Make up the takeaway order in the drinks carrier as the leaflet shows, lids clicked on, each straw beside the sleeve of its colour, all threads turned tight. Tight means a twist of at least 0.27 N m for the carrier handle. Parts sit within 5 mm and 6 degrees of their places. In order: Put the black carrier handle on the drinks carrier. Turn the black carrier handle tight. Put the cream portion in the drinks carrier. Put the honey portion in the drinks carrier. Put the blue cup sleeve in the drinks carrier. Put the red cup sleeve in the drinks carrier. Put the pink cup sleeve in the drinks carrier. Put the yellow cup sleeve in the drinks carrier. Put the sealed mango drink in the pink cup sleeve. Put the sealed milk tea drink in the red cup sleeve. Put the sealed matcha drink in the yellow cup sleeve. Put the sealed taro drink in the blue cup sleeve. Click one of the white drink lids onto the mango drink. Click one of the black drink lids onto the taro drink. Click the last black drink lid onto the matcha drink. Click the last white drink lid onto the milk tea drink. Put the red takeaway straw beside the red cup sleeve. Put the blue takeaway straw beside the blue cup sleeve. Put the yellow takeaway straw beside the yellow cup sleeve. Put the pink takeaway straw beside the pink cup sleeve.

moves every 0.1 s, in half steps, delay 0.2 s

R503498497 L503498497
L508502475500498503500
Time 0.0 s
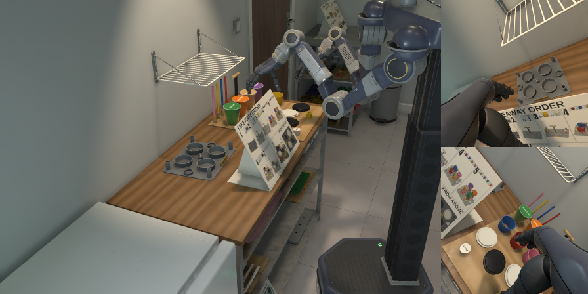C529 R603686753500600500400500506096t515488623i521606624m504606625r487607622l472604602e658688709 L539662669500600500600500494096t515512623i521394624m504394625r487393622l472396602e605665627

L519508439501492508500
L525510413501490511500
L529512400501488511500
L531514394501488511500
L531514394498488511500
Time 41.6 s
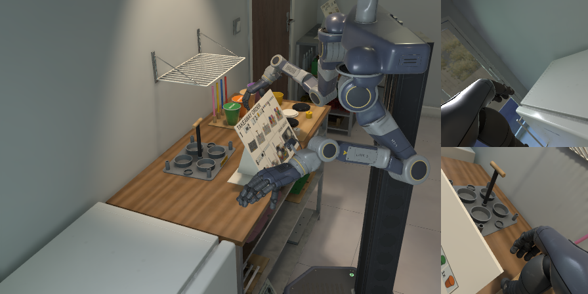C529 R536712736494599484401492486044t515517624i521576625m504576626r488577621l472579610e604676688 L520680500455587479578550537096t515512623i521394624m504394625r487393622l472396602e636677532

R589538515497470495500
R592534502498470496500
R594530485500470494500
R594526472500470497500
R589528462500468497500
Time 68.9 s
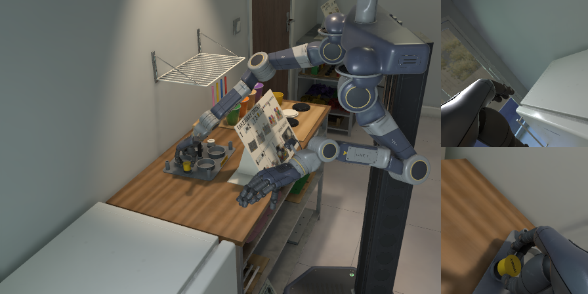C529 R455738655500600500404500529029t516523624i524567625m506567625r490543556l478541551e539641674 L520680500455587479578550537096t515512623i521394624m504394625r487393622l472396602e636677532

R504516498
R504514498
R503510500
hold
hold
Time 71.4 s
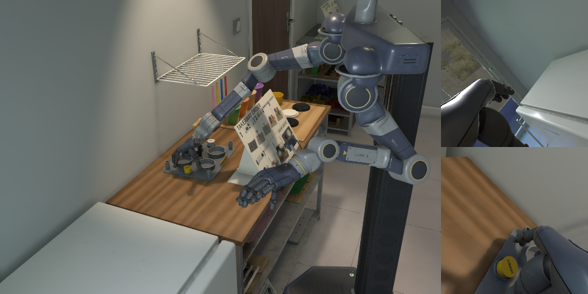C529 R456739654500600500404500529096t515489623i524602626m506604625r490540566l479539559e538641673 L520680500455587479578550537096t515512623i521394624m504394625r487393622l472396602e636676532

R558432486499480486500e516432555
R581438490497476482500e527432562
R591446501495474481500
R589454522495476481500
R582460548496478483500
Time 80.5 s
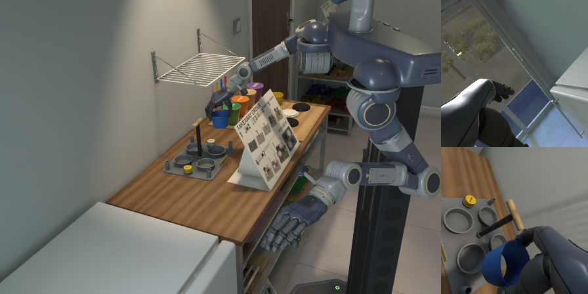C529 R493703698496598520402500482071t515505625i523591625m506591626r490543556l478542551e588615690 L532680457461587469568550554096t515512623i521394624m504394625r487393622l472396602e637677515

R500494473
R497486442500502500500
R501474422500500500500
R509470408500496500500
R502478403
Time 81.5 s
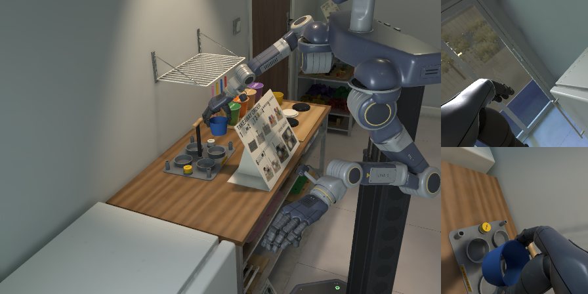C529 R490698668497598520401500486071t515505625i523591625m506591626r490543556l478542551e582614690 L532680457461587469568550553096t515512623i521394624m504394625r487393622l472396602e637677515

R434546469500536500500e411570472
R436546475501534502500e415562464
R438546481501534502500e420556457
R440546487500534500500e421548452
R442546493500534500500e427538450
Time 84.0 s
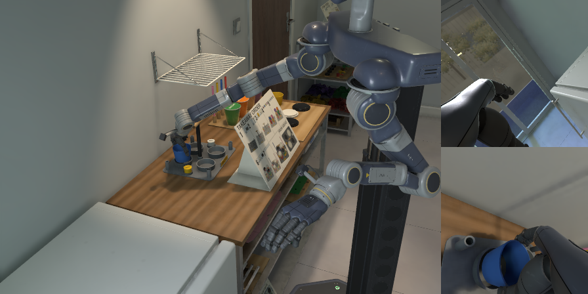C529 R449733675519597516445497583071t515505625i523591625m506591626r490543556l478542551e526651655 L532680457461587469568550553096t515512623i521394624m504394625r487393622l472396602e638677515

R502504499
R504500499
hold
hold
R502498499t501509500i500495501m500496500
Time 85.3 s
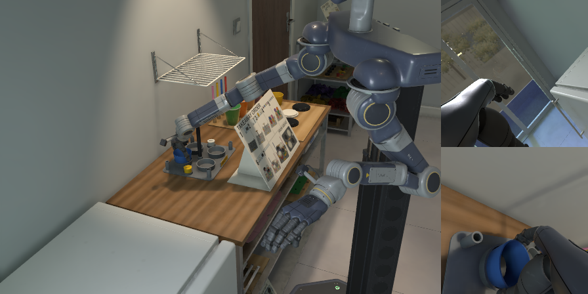C529 R449737675519597517445496583081t515500624i524596625m506596626r490543556l478542551e525653651 L532680457461587469568550553096t515512623i521394624m504394625r487393622l472396602e638677515

Ri500503500r500500504l501500503
Rr500500503l500500503
Rr500500502l500500502
Rr500500502
hold
R502496499r500500502l500500501
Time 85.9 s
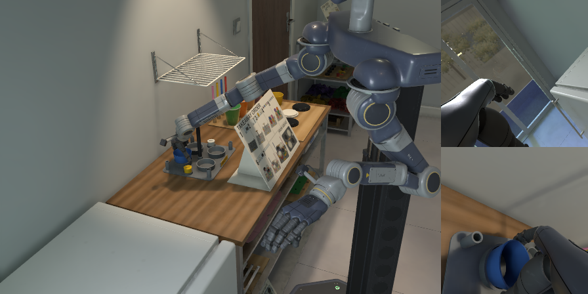C529 R449737675519597517445496583096t515489623i524604625m506605626r490541564l478540558e525653651 L532680457461587469568550553096t515512623i521394624m504394625r487393622l472396602e638677515

R500482497r500499501
R498468497r500499501
R496456495l501499501
R496446491
R497436470501500502500e498474521
R504432449504502505500e501472522
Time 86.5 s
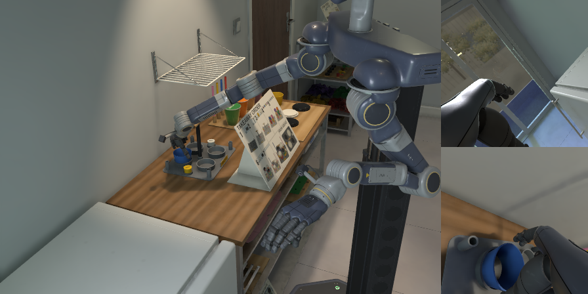C529 R449732674519597517445496583096t515490623i524604625m506605626r490540566l478539559e526651654 L532680457461587469568550553096t515512623i521394624m504394625r487393622l472396602e638677515

R522438436502502506500e508482524
R541444434502502506500
R559450445
R573452460
R579454468498502501500e535494536
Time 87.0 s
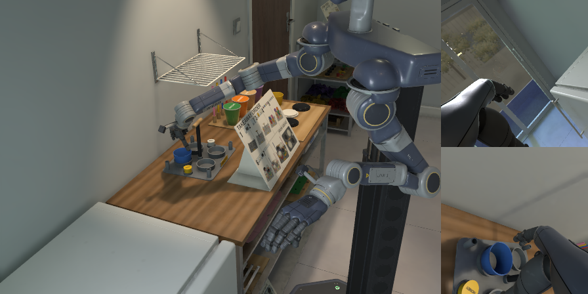C529 R452715661514597519446492584096t515490623i524604625m506605626r490540566l479539560e529646662 L532680457461587469568550553096t515512623i521394624m504394625r487393622l472396602e638677515

R580456473498504501500e535492534
R582462493499506498500e542496533
R583472517499506496500e553498537
R577484542497506492500e563496540
R567488559494508492500e567492539
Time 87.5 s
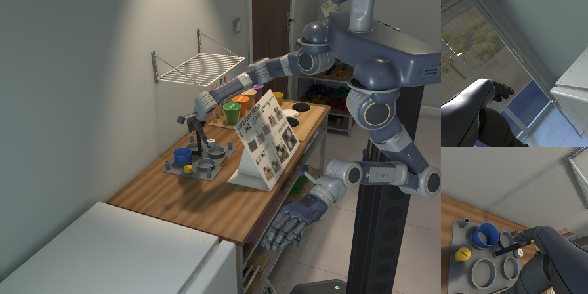C529 R473702653513597518448491585096t515490623i524604625m506605626r490540566l479539560e540644672 L532680457461587469568550553096t515512623i521394624m504394625r487393622l472396602e638677515

R561488554494506492500e562488533
R550486537496504495500
R529490518
R510496503500502497500
hold
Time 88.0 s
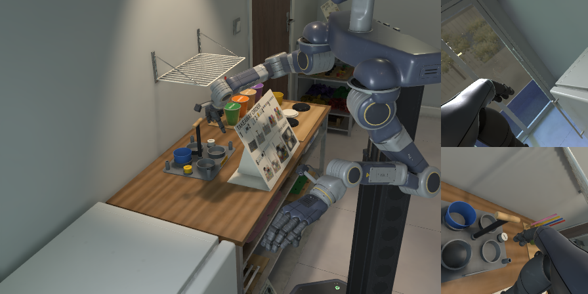C529 R491698666519597514452497588096t515490623i524604625m506605626r490540566l479539560e557642682 L532679457461587469568550553096t515512623i521394624m504394625r487393622l472396602e637677515

hold
hold
hold
B499498500
B495492500
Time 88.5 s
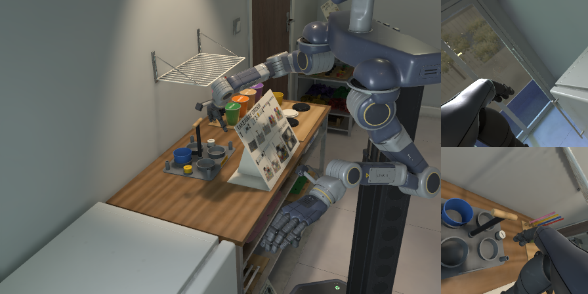C529 R492698666520597514453498588096t515490623i524604625m506605626r490540566l479539560e557642682 L532680457461587469568550553096t515512623i521394624m504394625r487393622l472396602e637677515

B488484501
R505500506 B482476501
B477468501
B472461501
B468455502
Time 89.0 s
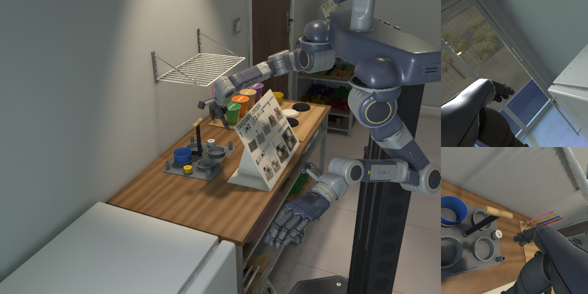C529 R495698672520597514453497588096t515490623i524604625m506605626r490540566l479539560e561642689 L535680463461587469568550554096t515512623i521394624m504394625r487393622l472396602e642676522

B466451502
B464449502
B463448502
B462447502
B463448502
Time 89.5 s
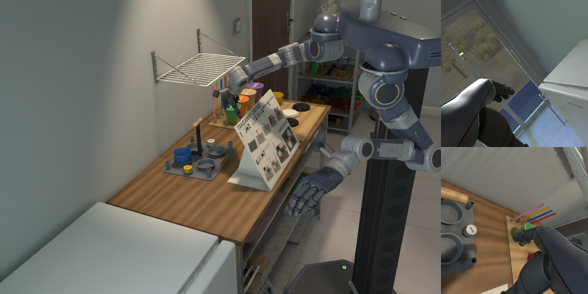C529 R509698700520597514452497588096t515490623i524604625m506605626r490540566l479539560e574642716 L550680491461587469568550554096t515512623i521394624m504394625r487393622l472396602e656677550

B465451502
B467454501
B471459501
B476466501
B481473501
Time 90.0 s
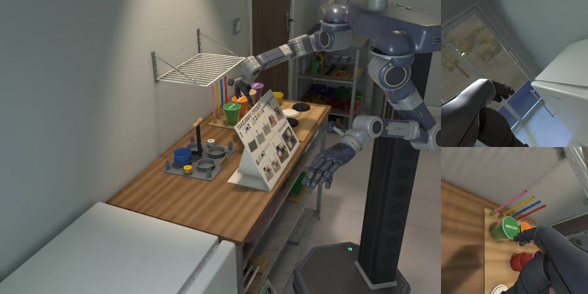C529 R524698731520597514452498587096t515490623i524604625m506605626r490540566l479539560e589642747 L567679522461586468567550554096t515512623i521394624m504394625r487393622l472396602e671677581

B486481501
B492489501
hold
hold
hold
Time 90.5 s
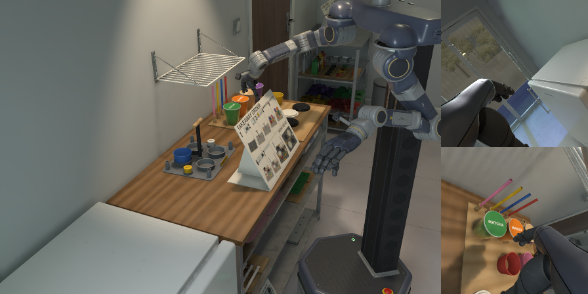C529 R531698745520597514451498587096t515490623i524604625m506605626r490540566l479539560e596642762 L575679537461586468567550555096t515512623i521394624m504394625r487393622l472396602e679677596

hold
hold
hold
hold
hold
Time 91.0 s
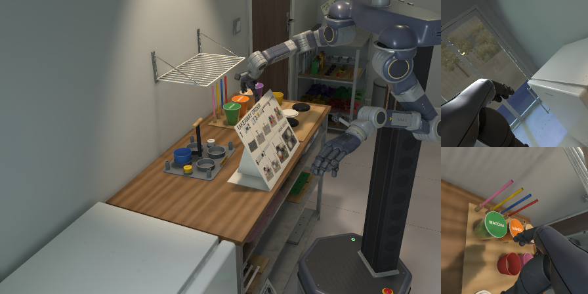C529 R530698745520597514451497587096t515490623i524604625m506605626r490540566l479539560e596642762 L574680536461587468567550555096t515512623i521394624m504394625r487393622l472396602e679677596

hold
R511514522500504500500
R521532549498510501500
R528542569496516501500
R533548580496518501500e550508508
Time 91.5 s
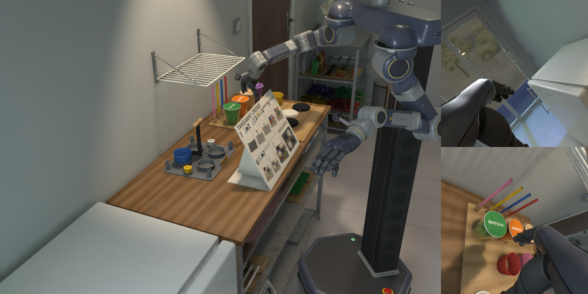C529 R531699747520597514452497588096t515490623i524604625m506605626r490540566l479539560e597642762 L574680536461587468567550555096t515512623i521394624m504394625r487393622l472396602e679677596

R534554581498518501500e549508506
R533556580500516503500e543514501
R533554580500516503500e539514499
R533550577500518503500e532514497
R527552554500514503500e519518492
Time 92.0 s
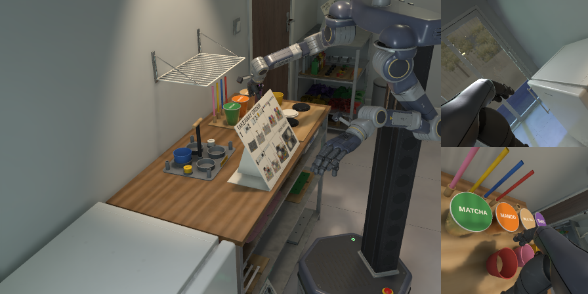C529 R539714768521597507467500594096t515490623i524604625m506605626r490540566l479539560e610646764 L574680537461587468567550555096t515512623i521394624m504394625r487393622l472396602e679677596

R520552528501508502500e507520490
R511532509
R503508500
hold
hold
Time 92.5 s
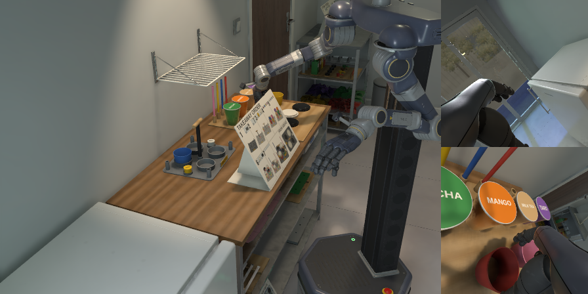C529 R545727781521598505477500597096t515490623i524604625m506605626r490540566l479539560e615650762 L574680537461587468567550555096t515512623i521394624m504394625r487393622l472396602e679677596

R506522498
R510544497
R509542499
R506528501
R504514499
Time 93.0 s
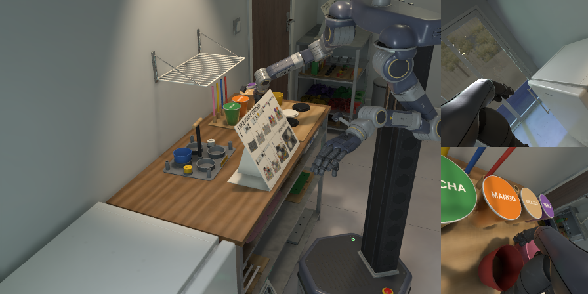C529 R546732781520598505477500597096t515490623i524604625m506605626r490540566l479539560e615653760 L574680537461587468567550555096t515512623i521394624m504394625r487393622l472396602e679677596

hold
hold
hold
Rt500511501i500490501m500493500
Rt500515501i500486501m500489500
Rt500513500i500488500m500489499
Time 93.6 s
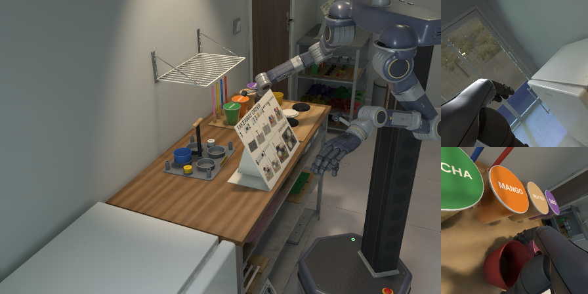C529 R546737781520598505477500597096t515490623i524604625m506605626r490540566l479539560e615655759 L574680537461587468567550555096t515512623i521394624m504394625r487393622l472396602e679677596

Rt500508500i500492500m500489500
Rt500501500i500501500m500501500
Rt500505500i499499500m500501500r500500499l500500499
Rt500511501i499497501m500499500r500500497l500500497
Rt501511501i499495501m500496500l501500497
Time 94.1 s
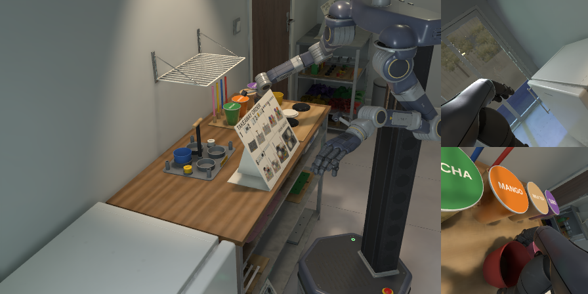C529 R546737781520598505477500597074t515502624i524591626m506592625r490540566l479539560e615655759 L574680537461587468567550555096t515512623i521394624m504394625r487393622l472396602e679677596

Rt501511500i500492500m500493500r500500497
Ri500491500r500500497l501501497
R500486497500496500500
R499462496500490500500t500511500i499494500m500495500r500500497l500500498e511476515
R492440486500482500500m500496500r500500497l500500498e515464521
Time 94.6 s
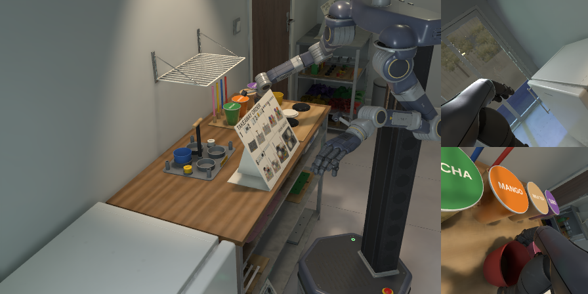C529 R546736781520598505476500597071t515505624i524590626m506592625r490540562l479539555e615655759 L574680537461587468567550555096t515512623i521394624m504394625r487393622l472396602e679677596

R483426470500472500500e515462521
R474424454500464500500e508462519
R468432442500462500500r500501498l500501498e496464515
R464442433500464500500e484470512
R462450427500464500500
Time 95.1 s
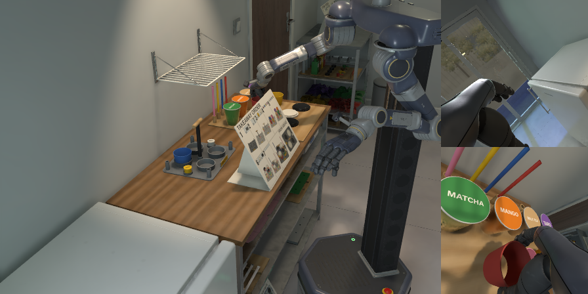C529 R541719773518598510453499588071t515505624i523590625m507592626r490540558l479540553e618646764 L574679537461587468567550555096t515512623i521394624m504394625r487393622l472396602e679677596

R463458421499462498500t501512500r499501499l500501499
R467468417499462498500
R472478414498464501500e468490501
R477484413498464501500r500502499e467490499
R478492412500462500500e465496496
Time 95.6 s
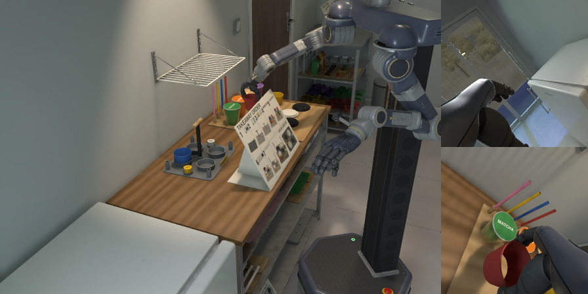C529 R531707752514598516425500566071t515505624i523590625m507592626r490541556l478541551e611640766 L574680537461587468567550555096t515512623i521394624m504394625r487393622l472396602e679677596

R481498412500462500500e465502493
R482500417498464501500e464500491
R480498421498464501500
R479496426500464500500
R478496429500462500500
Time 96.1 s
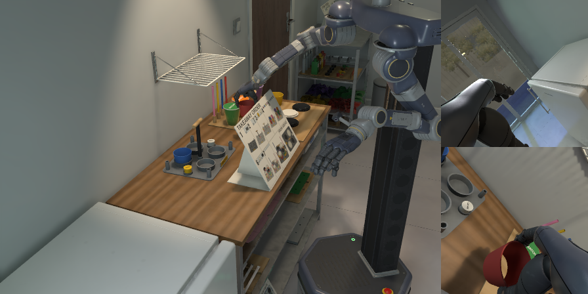C529 R524706729507598520406500535071t515505624i523590625m507592626r490543556l478541551e601639764 L574680536461587468567550555096t515512623i521394624m504394625r487393622l472396602e679677596

R475494434498462501500
R473492438498464501500e460484489
R471490439500464500500
R469490443500464500500
R467488445498464501500
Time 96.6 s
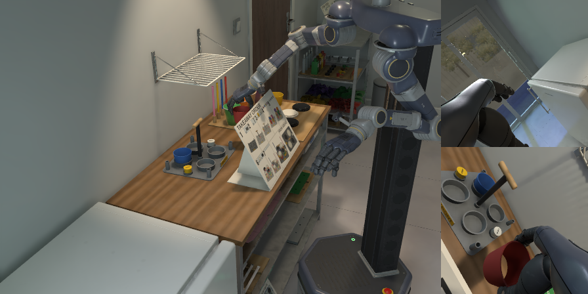C529 R517705710500598521400500500071t515505624i523590625m507592626r490543556l478541551e590637761 L574680536461587468567550555096t515512623i521394624m504394625r487393622l472396602e679677596

R465486449498462501500
R465486449498462501500e458468483
R464486450500464500500e456468480
R461488449500464500500e459474478
R459490450498462501500e458474473
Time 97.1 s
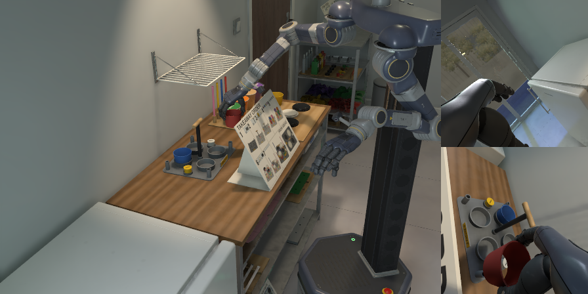C529 R506702695493598520407501465071t515505624i523590625m507592626r490543556l478541551e579631757 L574680537461587468567550555096t515512623i521394624m504394625r487393622l472396602e679677596

R458492452498462501500e455468468
R456494450500464500500e453474462
R450502445500464500500e452488454
R443514442498464501500e454510447
R442534443500468503500e455532438
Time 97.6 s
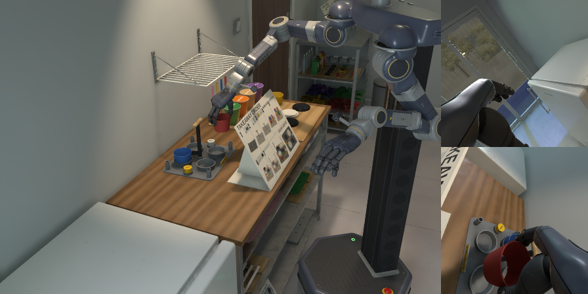C529 R493700680487598516425501434071t515505624i523590625m506592626r490543556l478541551e566623749 L574680536461587468567550555096t515512623i521394624m504394625r487393622l472396602e679677596

R445556448500478503500
R454576457498486501500
R466592470
R480592482500494500500
R491578491501488502500
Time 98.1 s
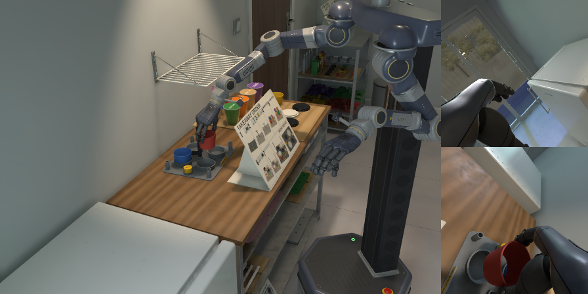C529 R478715666484598512441500419071t515505624i523590625m506592626r490543556l478541551e555634731 L574680536461587468567550555096t515512623i521394624m504394625r487393622l472396602e679677596

R500554497501488502500e504542465
R503524500
R503504500
Ri500493500m499496499
hold
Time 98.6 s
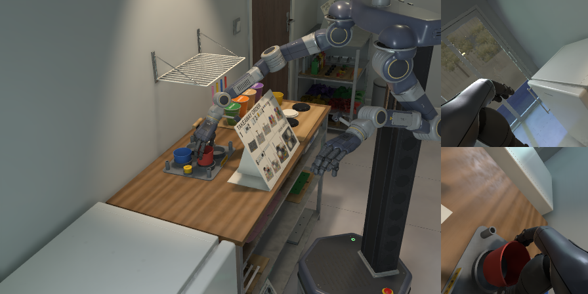C529 R475730664483598511447500415071t515505624i523590625m506592626r490543556l478541551e555647720 L574680536461587468567550555096t515512623i521394624m504394625r487393622l472396602e679677596

hold
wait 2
R502498503
hold
R503500500
hold
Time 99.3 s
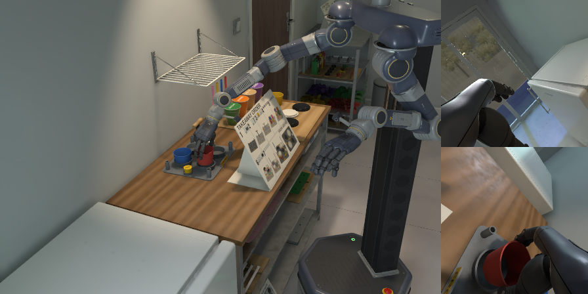C529 R475730664482598511447500415071t515505624i524590625m506592625r490543556l478541551e556648720 L574680536461587468567550555096t515512623i521394624m504394625r487393622l472396602e679677596

hold
R503502500
R506508501
R506524501
R503536500
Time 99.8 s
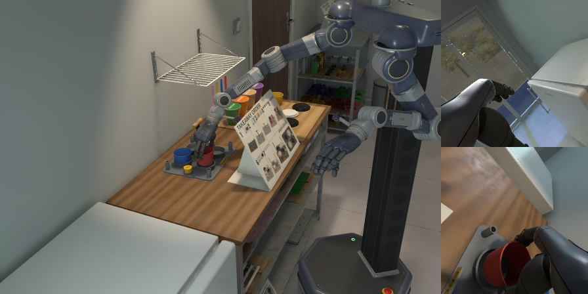C529 R475731664482598511447500415071t515505624i524590625m506592625r490543556l478541551e556648720 L574680536461587468567550555096t515512623i521394624m504394625r487393622l472396602e679677596

R504530499
R503516500
R503506500
hold
hold
